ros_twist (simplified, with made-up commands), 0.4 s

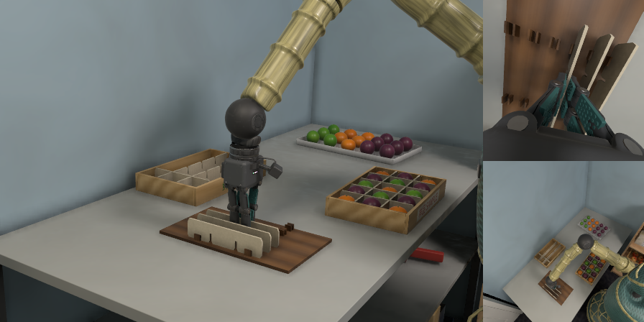R 675 136 827, 0 0 -100, 22 97 0, 4. Base. Camera 255 1309 1321, 33 -90 -28, -94 -35 3

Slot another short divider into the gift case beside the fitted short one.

twist: {linear: {x: 0.000, y: 0.000, z: 0.014}, angular: {x: 0.00, y: 0.00, z: 0.00}}
gripper: {position: 0.000}
cmd_vel: {linear: {x: 0.000, y: 0.000}, angular: {z: 0.000}}
